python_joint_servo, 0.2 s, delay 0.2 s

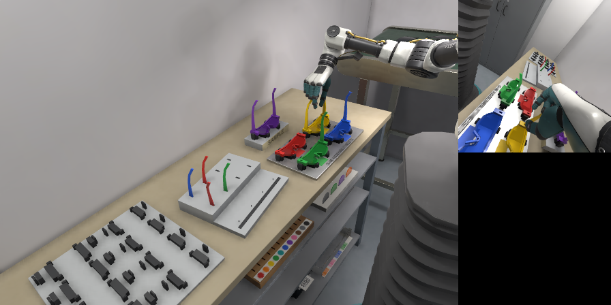R joints 18 59 74 105 -94 -74, 397 -460 145, -1 23 -97, 37 90 21, 14, tips 15 27 124, 15 67 125, 7 45 72, -10 40 66, -22 39 59. Torso joints 433. Base. Camera 255 643 697, 35 -75 -56, -92 -37 -9
arm.servo_j([0.318, 1.036, 1.296, 1.839, -1.642, -1.288])
arm.gripper.move(0.014)
arm.move_thumb(0.015, 0.027, 0.124)
arm.move_index(0.015, 0.067, 0.125)
arm.move_middle(0.007, 0.045, 0.072)
arm.move_ring(-0.010, 0.040, 0.066)
arm.move_little(-0.022, 0.039, 0.059)
torso.move(0.433)
base.move(0.000, 0.000, 0.000)

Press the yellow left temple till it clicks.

arm.servo_j([0.348, 1.080, 1.388, 1.872, -1.660, -1.175])
arm.gripper.move(0.013)
arm.move_index(0.015, 0.066, 0.125)
arm.move_middle(0.007, 0.043, 0.075)
arm.move_ring(-0.010, 0.040, 0.065)
arm.move_little(-0.021, 0.039, 0.059)
